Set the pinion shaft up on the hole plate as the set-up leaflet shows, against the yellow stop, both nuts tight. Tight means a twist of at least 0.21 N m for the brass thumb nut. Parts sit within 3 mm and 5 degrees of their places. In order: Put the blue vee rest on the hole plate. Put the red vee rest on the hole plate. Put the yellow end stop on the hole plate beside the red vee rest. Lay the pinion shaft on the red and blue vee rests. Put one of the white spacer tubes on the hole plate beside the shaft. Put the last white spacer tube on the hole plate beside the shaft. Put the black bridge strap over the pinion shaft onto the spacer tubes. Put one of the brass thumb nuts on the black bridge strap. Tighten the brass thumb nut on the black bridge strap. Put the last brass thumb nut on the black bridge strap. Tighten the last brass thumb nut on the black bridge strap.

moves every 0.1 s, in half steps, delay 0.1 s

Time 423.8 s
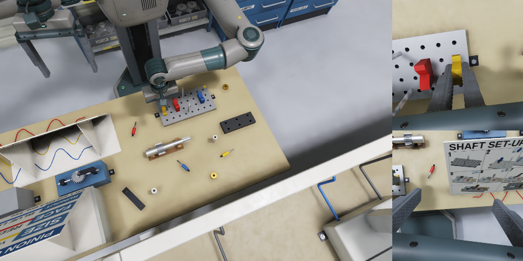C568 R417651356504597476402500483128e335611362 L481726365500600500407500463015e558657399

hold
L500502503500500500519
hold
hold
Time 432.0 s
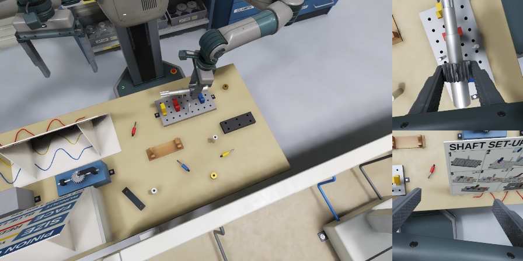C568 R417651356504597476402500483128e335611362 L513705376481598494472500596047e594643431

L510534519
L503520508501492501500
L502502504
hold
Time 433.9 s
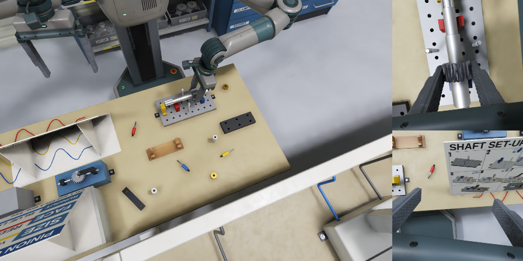C568 R417651356504597476402500483128e335611362 L514721378480598493463499593047e595653434

L499522501
L499516501
L496508502
L494500500
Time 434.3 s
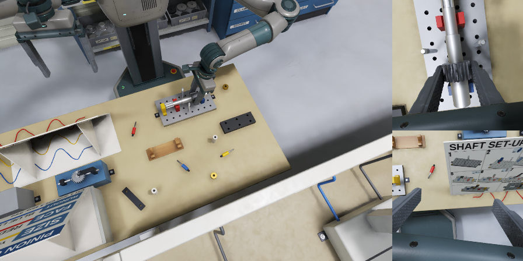C568 R417651356504597476402500483128e335611362 L514725378480598493463499593047e595656434

hold
L496494502499500501500
hold
L499494501
hold
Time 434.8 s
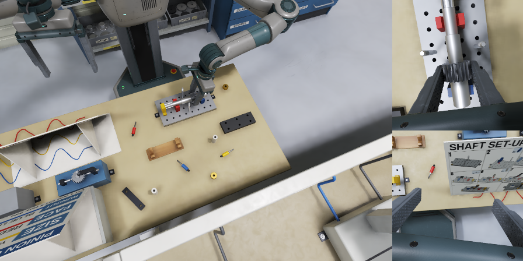C568 R417651356504597476402500483128e335611362 L513725378480598493463500593047e595656433

hold
L499500501500500500517
hold
hold
hold
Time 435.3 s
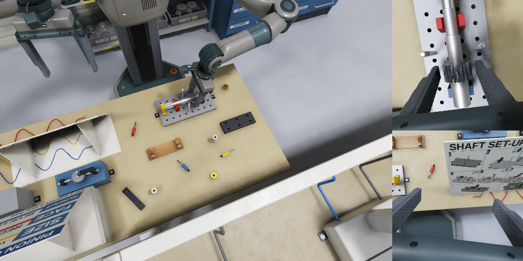C568 R417651356504597476402500483128e335611362 L513725378480598493463500593064e595656433

hold
hold
hold
L500466503e503476500
L501434501e503454497
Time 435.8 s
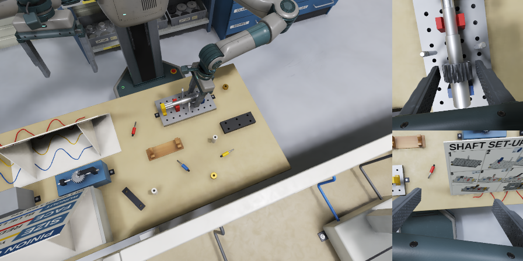C568 R417651356504597476402500483128e335611362 L513725378480598493463499593064e595656433

L506410490499500499500
L515412474501500496500
L529440443501500493500
L542472417504500490500
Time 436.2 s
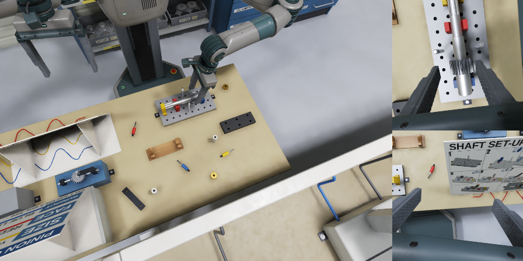C568 R417651356504597476402500483128e335611362 L515711374482598493463500593064e594647431

L552500399505500488500
L556510392505500486480
L557514390505498486500
L557514390503500484500
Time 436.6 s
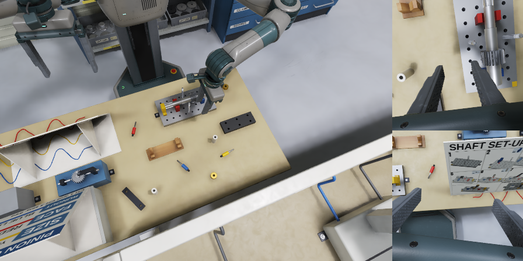C568 R417651356504597476402500483128e335611361 L524712356489599496463499593044e588645423

L557516390503500484500
L557516393503500484500
L551514403502498486500
L543510421502498489500
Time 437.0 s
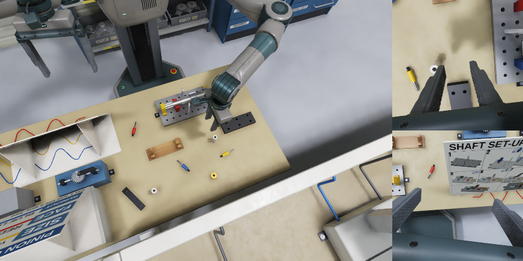C568 R417651356504597476402500483128e335611362 L533715339496600500463499593044e579645413

L528506450499500492500
L517502475
hold
hold
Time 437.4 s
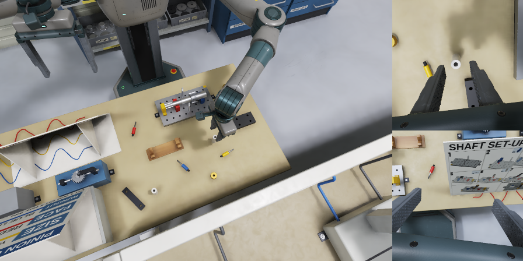C568 R417651356504597476402500483128e335611362 L536716332500600500463500593044e574645409

L501498501
hold
L500512500
L500536500
L500554500e490526491
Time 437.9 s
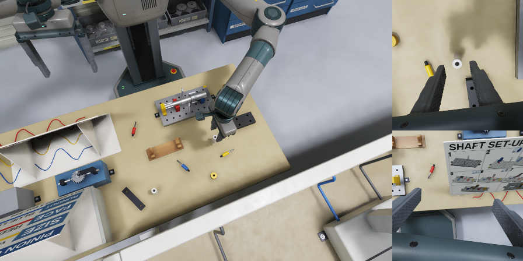C568 R417651356504597476402500483128e335611362 L536717332500600499463500593044e574646409

L501562501
L501552501
L500536503
L500522503
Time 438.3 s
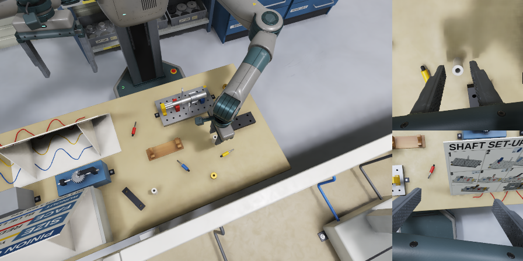C568 R417651356504597476402500483128e335611362 L536726332500600500463500593044e573650408

hold
hold
hold
L501498501500500500460
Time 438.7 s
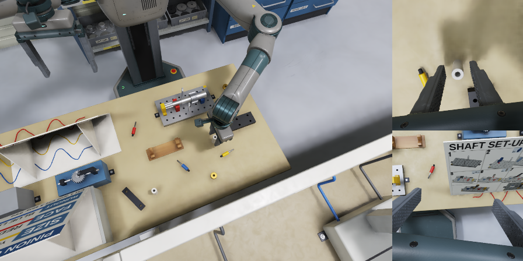C568 R417651356504597476402500483128e335611362 L536728332500600500463500593044e573651408

L501498501500500500460
L500498503500500500460
hold
hold
hold
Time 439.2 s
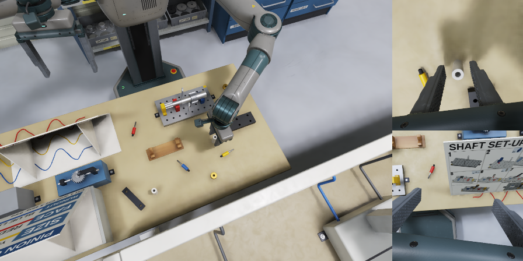C568 R417651356504597476402500483128e335611362 L536728332500600500463500593026e573651408

L501496501500500500474
hold
hold
L500498503
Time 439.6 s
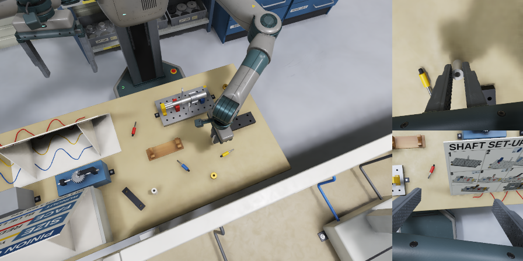C568 R417651356504597476402500483128e335611362 L536728332500600500463500593018e573651408

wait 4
L500480503
L500458503
L500424503
L498404509500502500500
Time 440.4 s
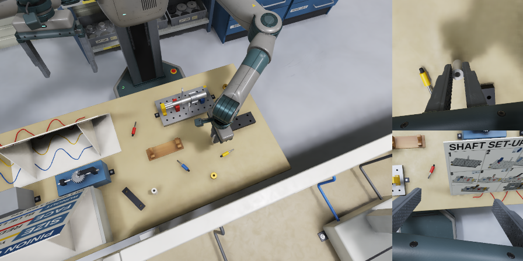C568 R417651356504597476402500483128e335611362 L536725332500600500463500593018e573648408

L488404519500518500500
L479420530500538500500
L468442542500558500500
L463460550501572499500
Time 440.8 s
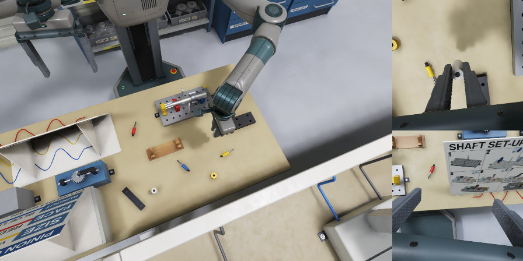C568 R417651356504597476402500483128e335611362 L534710334500600499475501597018e575641410

L458470556503580500500
L455476559503584500500
L454478561501584501500
L454480561501586501500
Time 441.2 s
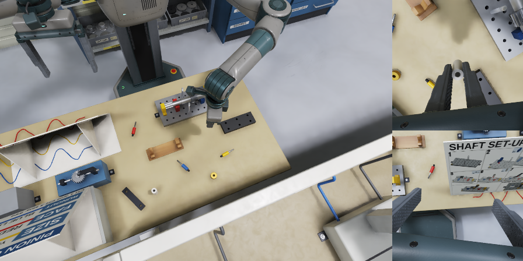C568 R417651356504597476402500483128e335611362 L527706343501600500519500598018e578639412

L454480561501586501500
L454480561501586501500
L455480559501584501500
L455480559500584500500e503490503
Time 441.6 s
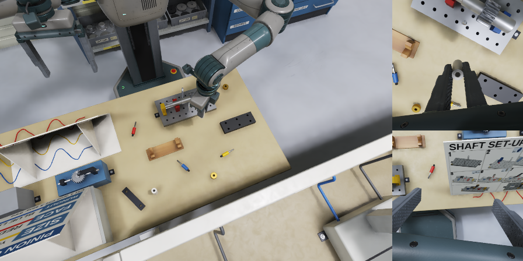C568 R417651356504597476402500483128e335611362 L519703352500600500563500578018e579638413

L454480561500584500500e501490501
L455482559500582500500e500490500
L461494553501572501500e499502499
L468506542501558501500e496506496
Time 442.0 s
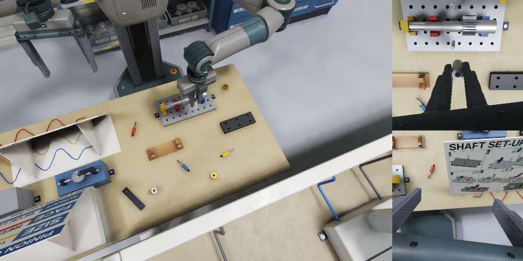C568 R417651356504597476402500483128e335610361 L512700362501600499592500540018e579636414

L482510527501536501500
hold
hold
L499500504
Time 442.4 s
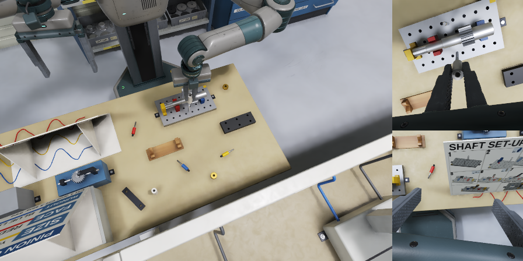C568 R417651356504597476402500483128e335611362 L509701365500600500598500521018e579637413

hold
L500498503
L500504503
L501512501
L501520501500502500500
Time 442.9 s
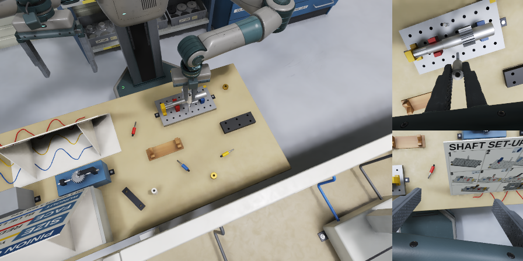C568 R417651356504597476402500483128e335611362 L508702366500600500598500521018e579637413

L501522501
L500520503
L500518503
L500514503
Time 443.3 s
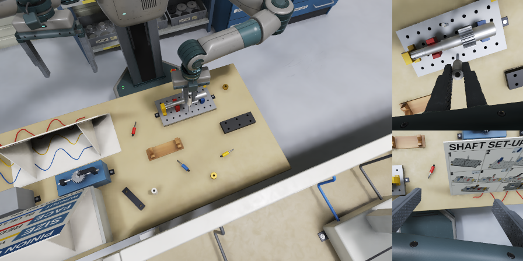C568 R417651356504597476402500483128e335611362 L509706365500600500598500520018e579639413

hold
hold
hold
hold
L500518503
